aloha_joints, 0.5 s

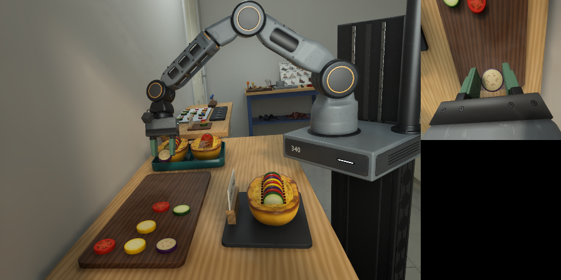R joints 37 46 84 27 53 74, 530 -266 972, 23 28 -93, 79 -62 1, 44. Torso joints 578. Base. Camera 902 586 1253, -52 -81 -27, -82 56 -10
[0.640, 0.802, 1.459, 0.469, 0.917, 1.299, 0.46, 0.578, 0.000, 0.000, 0.000]

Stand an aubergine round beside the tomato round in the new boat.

[0.779, 0.641, 1.698, -0.005, 0.796, 1.458, 0.45, 0.578, 0.000, 0.000, 0.000]
